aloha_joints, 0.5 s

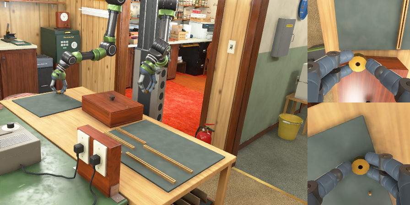R joints 6 2 88 -14 -52 -159, 541 -287 27, 0 0 -100, -92 38 0, 18, tips 0 -18 145, 12 18 147, -12 17 146. L joints 29 17 101 27 -88 141, 557 429 219, 0 0 -100, 96 -28 0, 16, tips 0 17 146, 12 -16 146, -12 -15 147. Torso joints 780. Base. Camera 1782 1246 675, -80 -50 -34, -55 83 9
[0.509, 0.299, 1.767, 0.471, -1.536, 2.465, 0.12, 0.000, 0.017, 0.146, 0.012, -0.016, 0.146, -0.012, -0.015, 0.147, 0.099, 0.042, 1.529, -0.239, -0.909, -2.766, 0.14, 0.000, -0.018, 0.145, 0.012, 0.018, 0.147, -0.012, 0.017, 0.146, 0.780, 0.000, 0.000, 0.000]

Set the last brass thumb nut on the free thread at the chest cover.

[0.509, 0.303, 1.776, 0.471, -1.548, 2.470, 0.00, 0.000, 0.010, 0.143, 0.012, -0.010, 0.144, -0.012, -0.007, 0.145, 0.097, 0.040, 1.545, -0.237, -0.922, -2.769, 0.01, 0.000, -0.007, 0.141, 0.012, 0.008, 0.143, -0.012, 0.010, 0.144, 0.821, 0.000, 0.000, 0.000]
